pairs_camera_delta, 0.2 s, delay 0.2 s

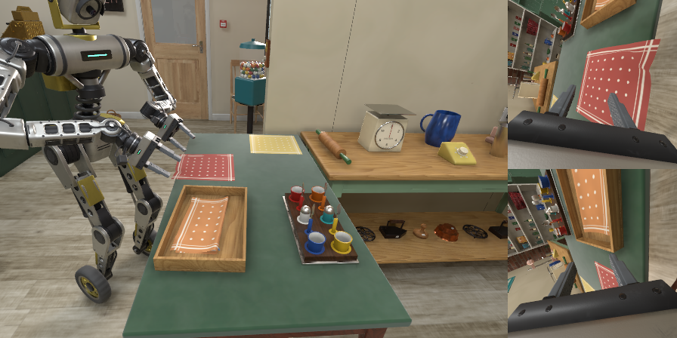R -268 -9 900, 79 51 33, -61 72 33, 61. L -276 -110 1146, 76 65 -3, -61 72 34, 60. Base. Camera 543, 4 -89 -46

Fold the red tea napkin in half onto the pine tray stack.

R: position x=+0 y=+0 z=+0 | L: position x=+0 y=+0 z=+0 | base forward=-82 left=+0 turn_left=+0.1
